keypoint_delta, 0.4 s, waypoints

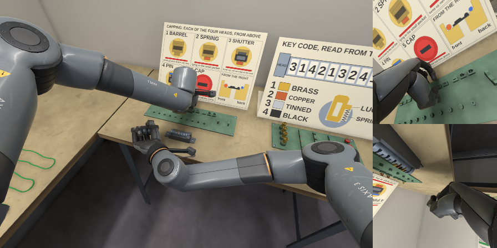R -142 404 415, -29 -45 84, -59 78 22, 0, tips 38 63 102, 25 42 64, 6 40 65, -13 37 59. L 24 479 555, 0 100 0, -14 0 -99, 5, tips 17 -31 107, 25 -61 109, 6 -44 75, -13 -40 66. Base. Head 6 46. Camera 1322, 0 72 69, 100 0 0

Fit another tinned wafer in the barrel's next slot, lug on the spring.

R500500500t499501499i500500499m500499501r500500500 L500505500501499495502499504t500501500i500500500m500500500r500500500 B500500500
